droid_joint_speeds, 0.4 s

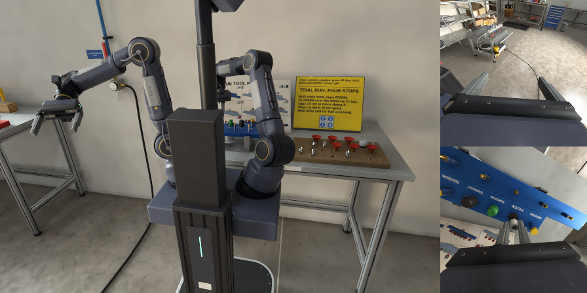R joints -42 50 -2 66 -14 77 16, 469 104 131, 0 0 -100, -48 88 0, 18. L joints 113 -11 11 101 -58 88 -69, -169 476 296, -86 -32 -41, -35 94 0, 110. Torso joints 485. Base. Camera -784 -235 608, 86 24 -46, 24 -97 -4

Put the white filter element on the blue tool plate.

[0.00, 0.00, 0.00, 0.01, 0.00, -0.01, 0.00, 0.89, 0.00, 0.00, 0.00, 0.00, 0.00, 0.00, 0.00, 0.00, 0.000, 0.000, 0.000, 0.000]
